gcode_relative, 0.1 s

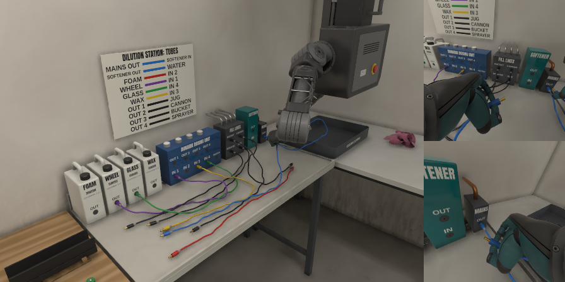R 396 -83 94, 30 26 -92, 62 -79 -2, 1, tips 20 36 106, 19 59 108, 6 45 63, -10 44 56. L 234 146 162, 31 -51 -80, -86 -51 -1, 2, tips 19 -34 106, 19 -57 107, 6 -45 62, -10 -44 55. Base. Camera -599 1339 789, 68 -62 -39, -68 -73 -3

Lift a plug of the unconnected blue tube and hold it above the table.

T1 G91 G1 X5.2 Y8.2 Z-5.3 A0.4 B0.4 C-4.1 S0.0
T2 G91 G1 X0.0 Y0.0 Z0.0 A0.0 B0.0 C0.0 S0.0
